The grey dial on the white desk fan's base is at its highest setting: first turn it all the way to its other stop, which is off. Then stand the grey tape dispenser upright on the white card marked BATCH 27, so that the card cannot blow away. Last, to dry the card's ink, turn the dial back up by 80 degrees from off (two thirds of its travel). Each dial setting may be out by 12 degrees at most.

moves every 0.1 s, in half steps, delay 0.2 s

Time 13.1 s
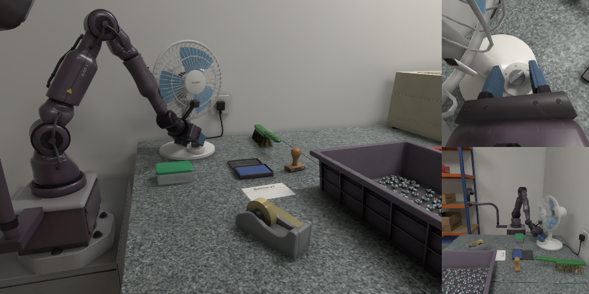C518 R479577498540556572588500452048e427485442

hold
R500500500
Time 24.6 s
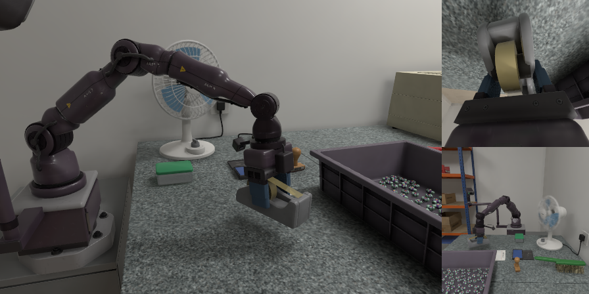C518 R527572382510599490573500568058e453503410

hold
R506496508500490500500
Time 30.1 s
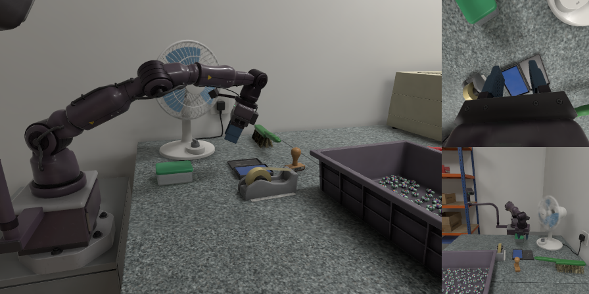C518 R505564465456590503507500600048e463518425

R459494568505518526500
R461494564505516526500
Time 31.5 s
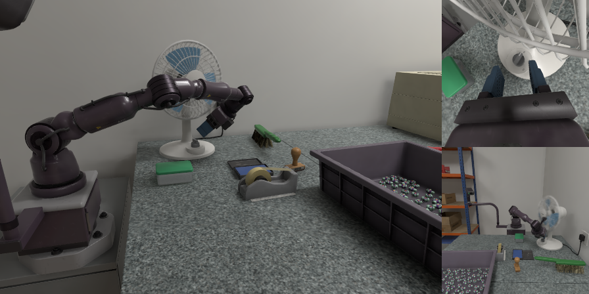C518 R481570494428566521529500596048e465525429

R474526509
R482518506
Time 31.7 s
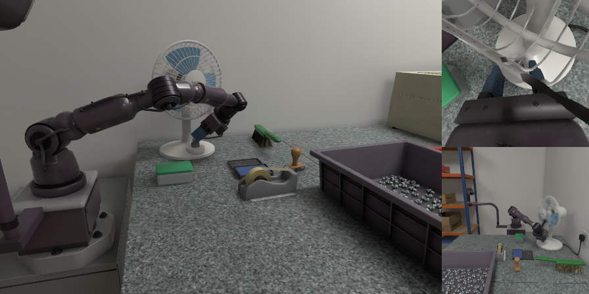C518 R477574496428566521529500596048e465525429

R490510503
hold
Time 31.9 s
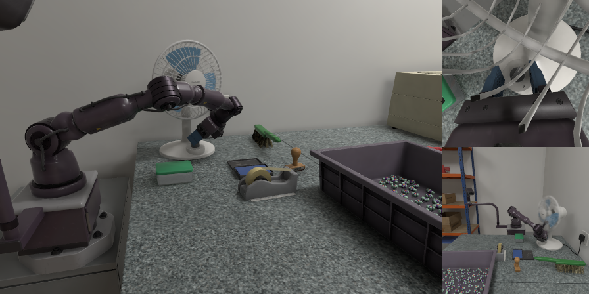C518 R475576496428566522529500596048e466525428

hold
R500500500500500500478
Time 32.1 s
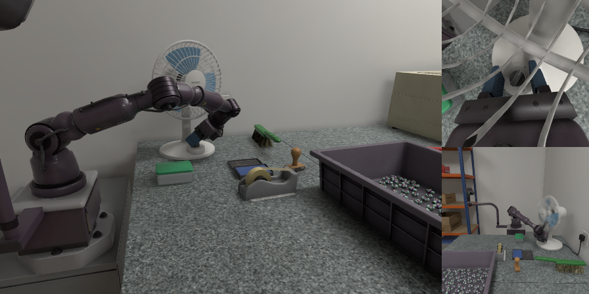C518 R475577496428566522529500596048e466525428

hold
hold
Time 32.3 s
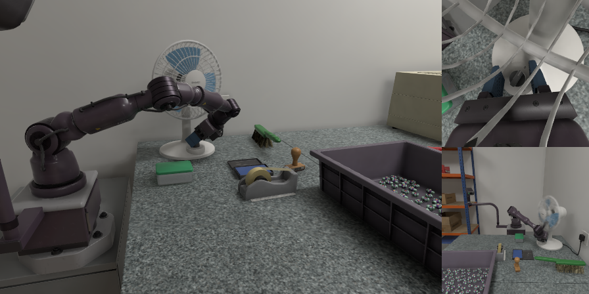C518 R475577496428566522529500596042e466525428

hold
R500500500500502500500
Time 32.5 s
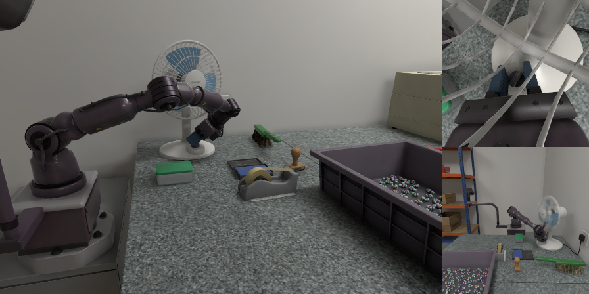C518 R475577497428566522529500596031e466525428

R500500500500512500500
R501500502500522500500
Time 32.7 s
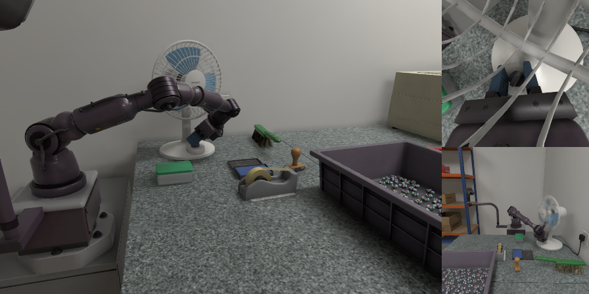C518 R475577497428566522530500596031e466525428

R501500502500530500500
R502500503500534500500
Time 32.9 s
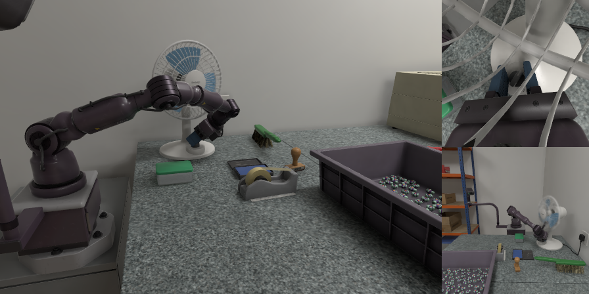C518 R475577497431566530540500592031e465523425

R502500503500534500500
R502500503500534500500
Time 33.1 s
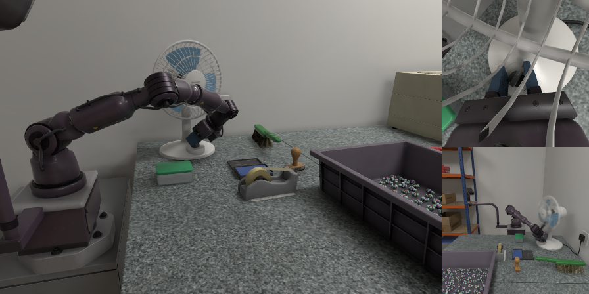C518 R475577497434566537549500587031e465521422

R503500500500534500500
R503500500500534500500
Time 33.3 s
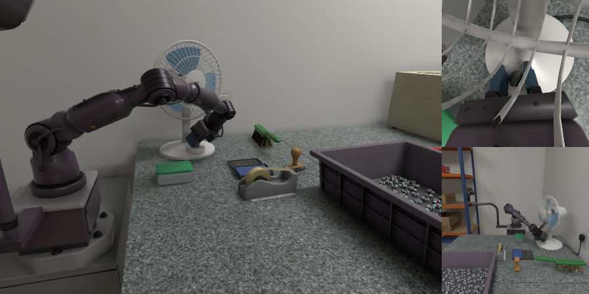C518 R475577498442566548563500578031e464519418

R503500500500534500500
R503500500500534500500
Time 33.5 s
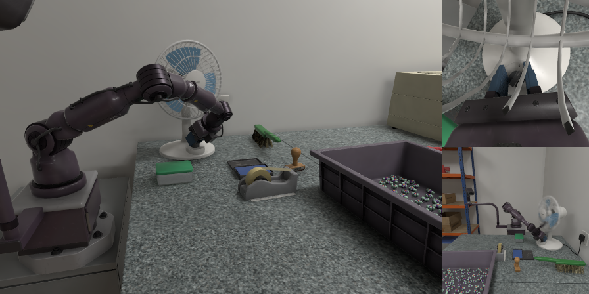C518 R475577498447565554571500571031e462516414

R503500500500534500500
R503500500500534500500
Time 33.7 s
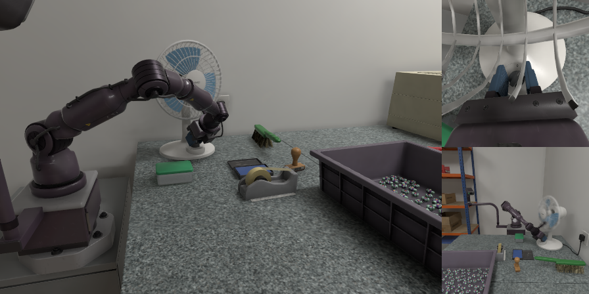C518 R476577498454565560580500560031e461514412

R503500500500534500500
R503500500499534498500
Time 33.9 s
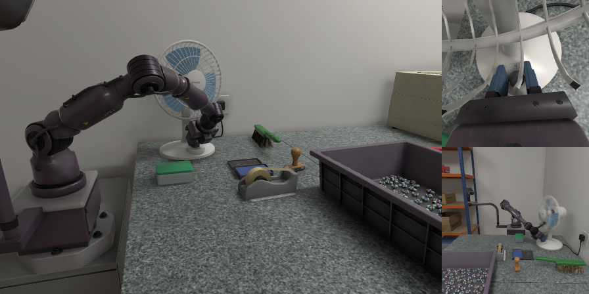C518 R476577498465565567589500546031e459511409

R503500500499534498500
R503500498500534500500
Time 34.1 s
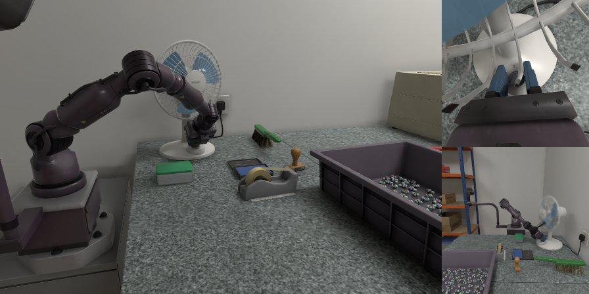C518 R477577499475566571594500534031e457509407

R503500498500534500500
R502500499498532501500
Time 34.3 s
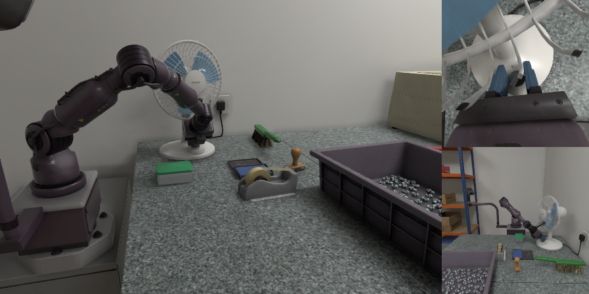C518 R477577499482565574597500524031e455507406

R502500499498532501500
R503500498498534501500
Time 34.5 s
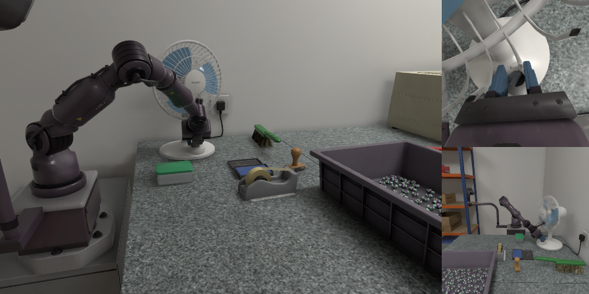C518 R477577499492565575599500511031e453505405

R503500498498528501500
R502500499500522500500
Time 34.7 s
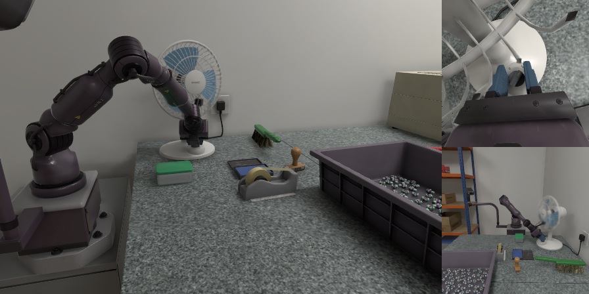C518 R478577499504565576600500495031e452502405

R500500497500514500500
hold
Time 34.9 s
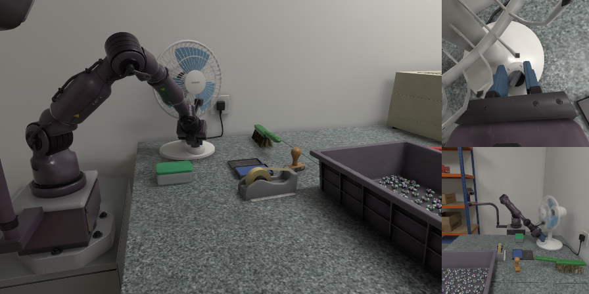C518 R478577499509565575599500489031e451501406

hold
hold
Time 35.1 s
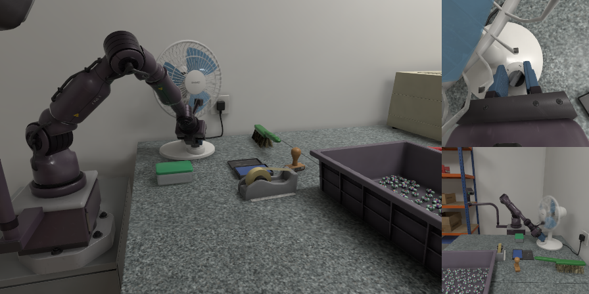C518 R478577499510565575599500487031e451501406

hold
hold
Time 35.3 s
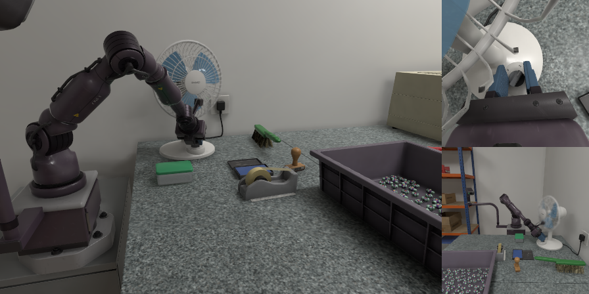C518 R478577499510565575599500487031e451501406

hold
hold
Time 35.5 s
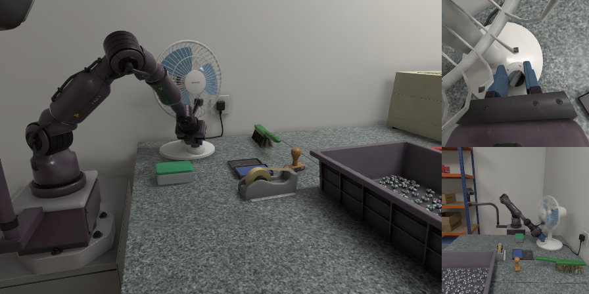C518 R478577499510565575599500487031e451501406

hold
hold
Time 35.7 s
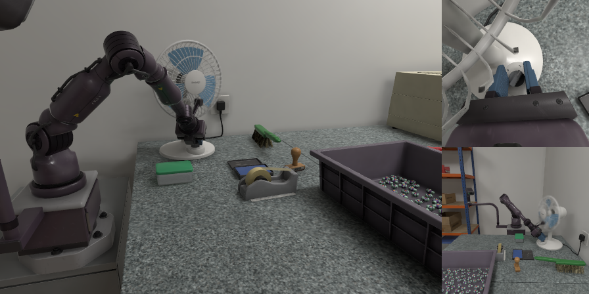C518 R478577499510565575599500487031e451501406

hold
hold
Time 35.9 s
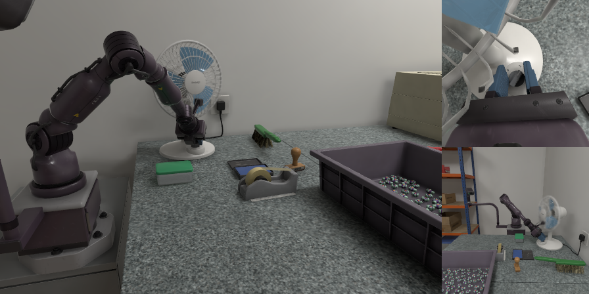C518 R478577499510565575599500487031e451501406

hold
R500500500500500500500
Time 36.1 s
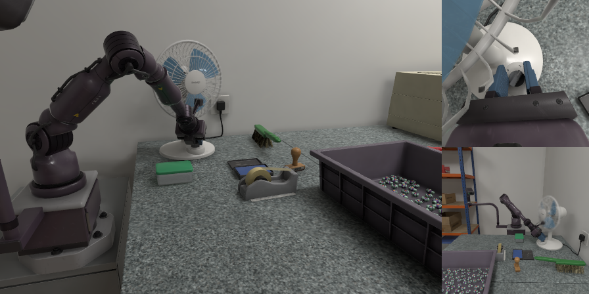C518 R478577499510565575599500487031e451501406

hold
hold
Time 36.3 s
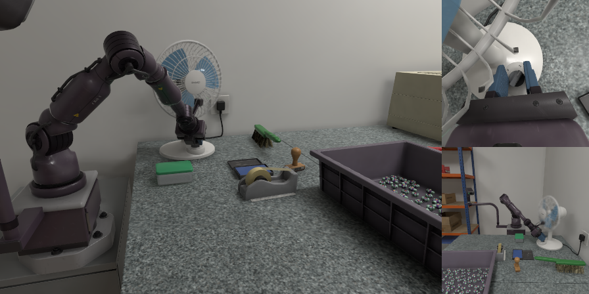C518 R478577499511565575599500486031e451501406

hold
R500500500500500500517
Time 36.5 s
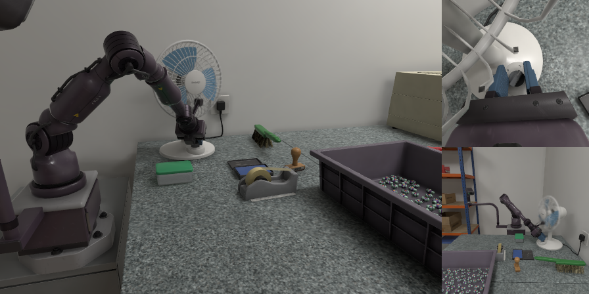C518 R478577499510565575599500486031e451501406

hold
hold
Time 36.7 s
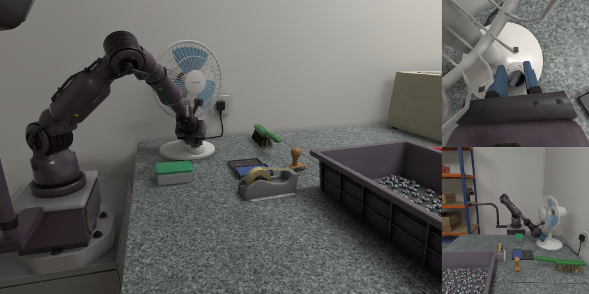C518 R478577499510565575599500486031e451501406

hold
R499496496
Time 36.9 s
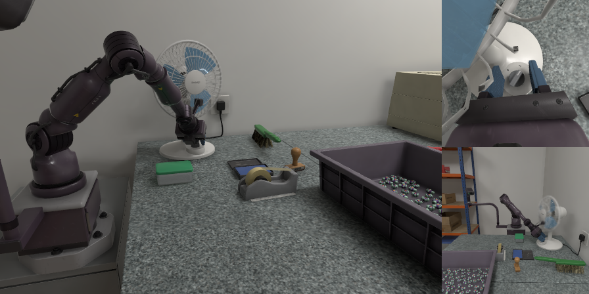C518 R478577499511565575599500486048e451501406

R498482481498498501500
R498466464
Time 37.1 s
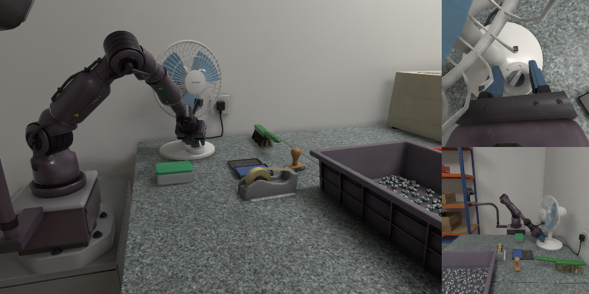C518 R478577498511565575599500486048e450501405

R502454449496498501500
R504450439493500500500
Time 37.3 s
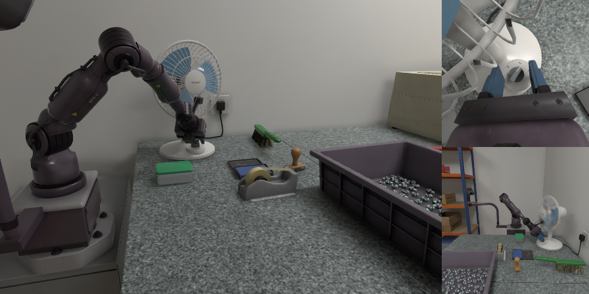C518 R478573494510566575599500487048e447498403

R509450438493500500500
R514454442491500502540
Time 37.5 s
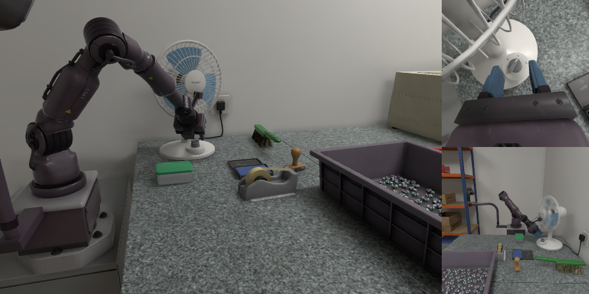C518 R478567488510568573599500487048e440493399

R515462454491500502540
R512472466493500500538
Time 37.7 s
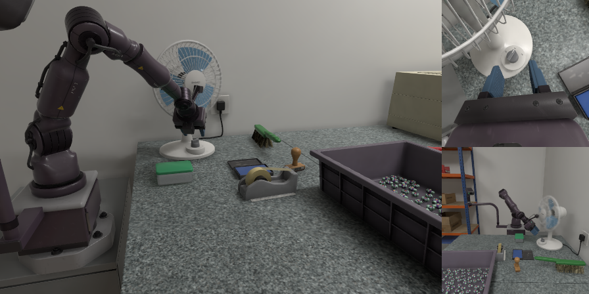C518 R480562481509570571599500487056e433489398

R508486481
R504496495
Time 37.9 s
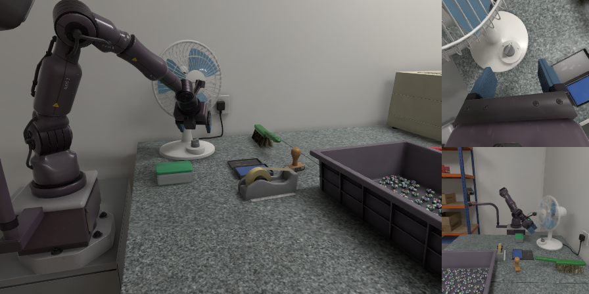C518 R481559477509572569599500487089e430487398

hold
hold
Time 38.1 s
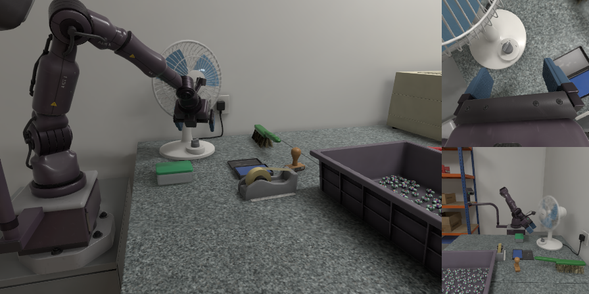C518 R482558476509572568599500487094e429486398

hold
hold
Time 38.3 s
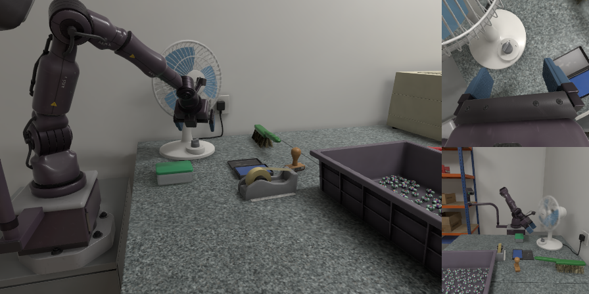C518 R482558476509572568599500487094e429486398

hold
hold
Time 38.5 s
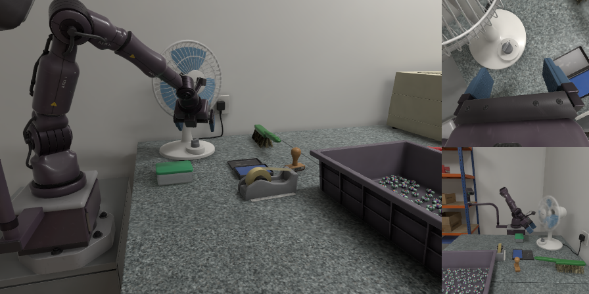C518 R482558476509572569599500487094e429486398

hold
hold
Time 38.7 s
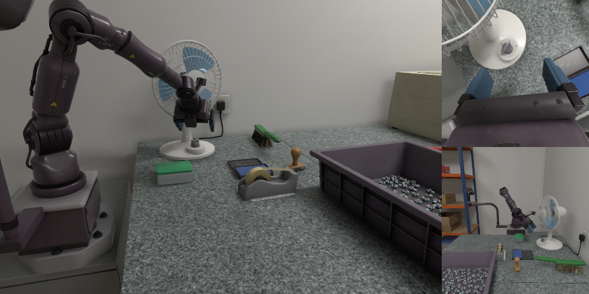C518 R482558476509572569599500487094e429486398

hold
hold
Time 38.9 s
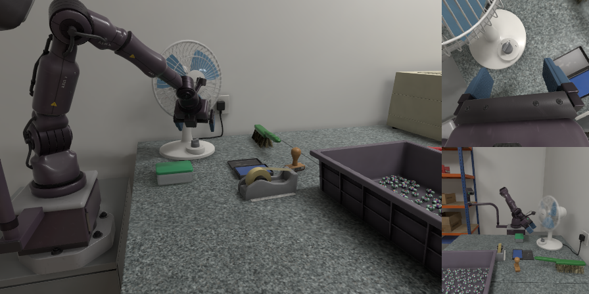C518 R482558476509572569599500487094e429486398

hold
hold
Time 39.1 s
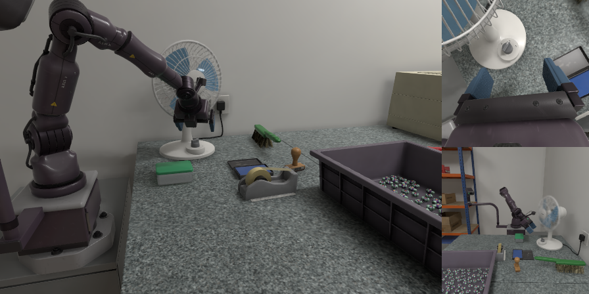C518 R482558476509572569599500487094e429486398

hold
hold
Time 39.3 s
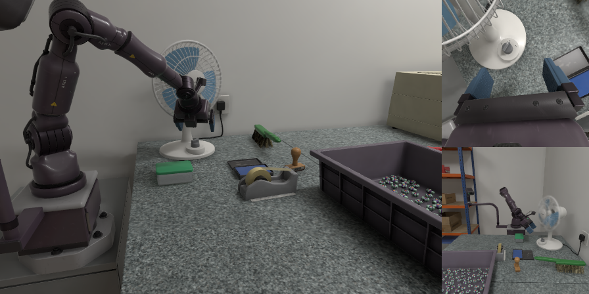C518 R482558476509572569599500487094e429486398

hold
hold
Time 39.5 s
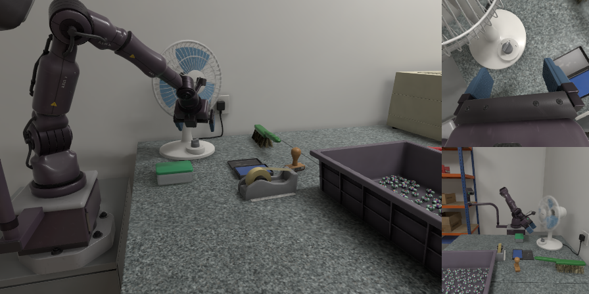C518 R482558476509572569599500487094e429486398

hold
hold
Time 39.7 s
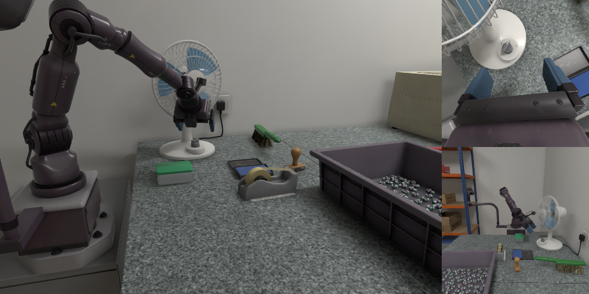C518 R482558476509572569599500487094e429486398

hold
hold
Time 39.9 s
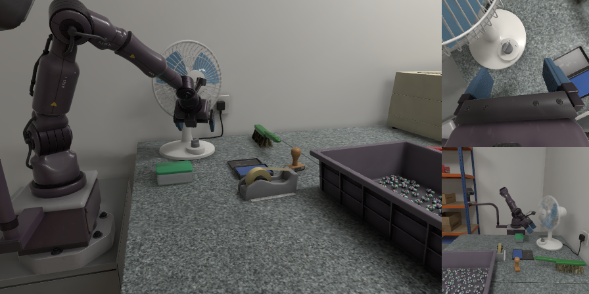C518 R482558476509572569599500487094e429486398

hold
hold
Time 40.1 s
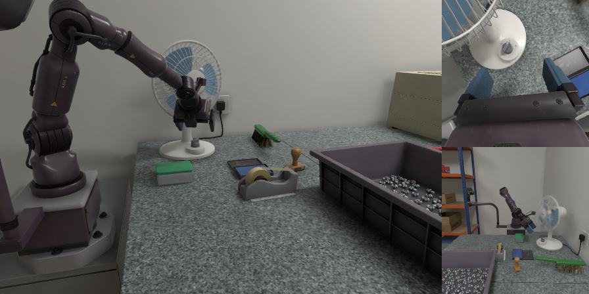C518 R482558476509572569599500487094e429486398

hold
hold
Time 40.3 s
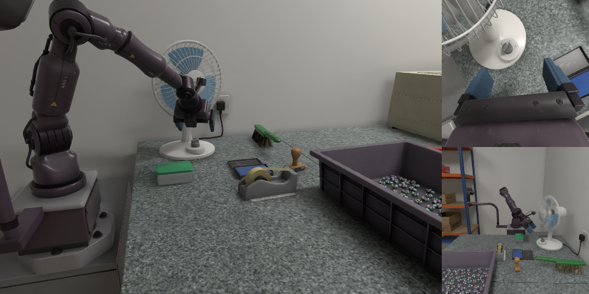C518 R482558476509572569599500487094e429486398

hold
hold
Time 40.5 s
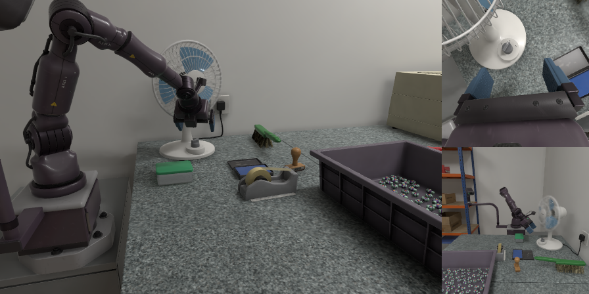C518 R482558476509572569599500487094e429486398

hold
hold
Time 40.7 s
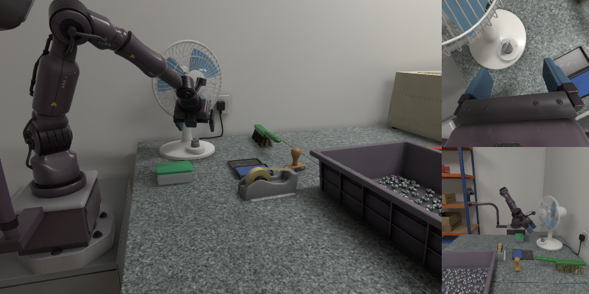C518 R482558476509572569599500487094e429486398

hold
hold
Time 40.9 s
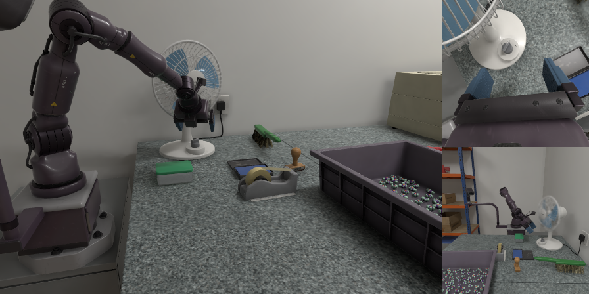C518 R482558476509572569599500487094e429486398

hold
hold
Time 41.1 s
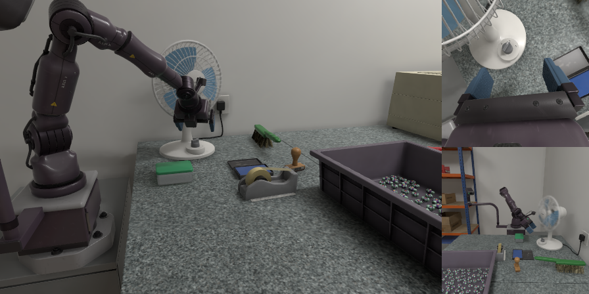C518 R482558476509572569599500487094e429486398

hold
hold
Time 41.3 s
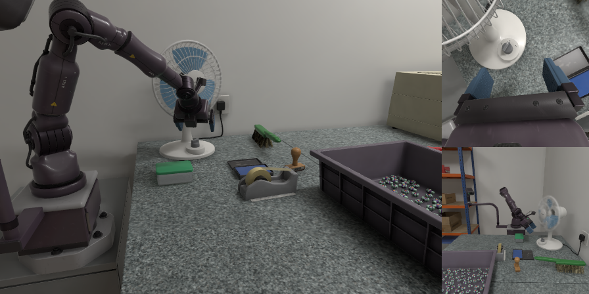C518 R482558476509572569599500487094e429486398

hold
hold
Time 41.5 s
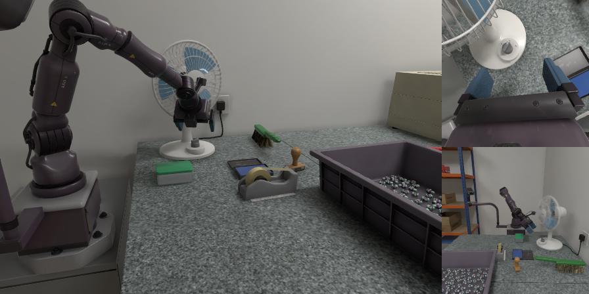C518 R482558476509572569599500487094e429486398

hold
hold
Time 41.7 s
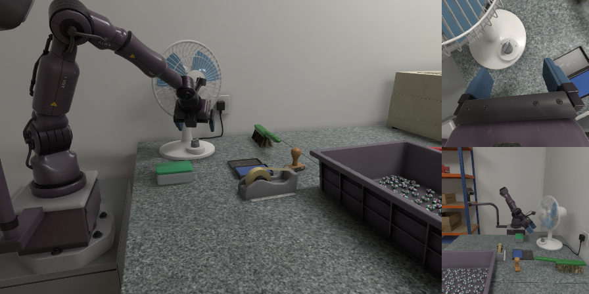C518 R482558476509572569599500487094e429486398

hold
hold
